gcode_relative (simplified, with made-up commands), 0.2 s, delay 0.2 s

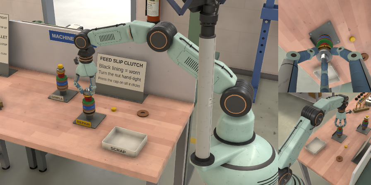R 516 398 163, 0 1 -100, -39 -92 -1, 33, tips 0 -25 147, 21 12 146, -22 12 146. Base. Camera -838 962 1000, 73 -46 -50, -52 -85 1

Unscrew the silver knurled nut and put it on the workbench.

G91 G1 X-0.2 Y-0.6 Z0.1 A-0.3 B-0.4 C23.9 S18.5
M100 (thumb) 0.0 -0.8 1.2
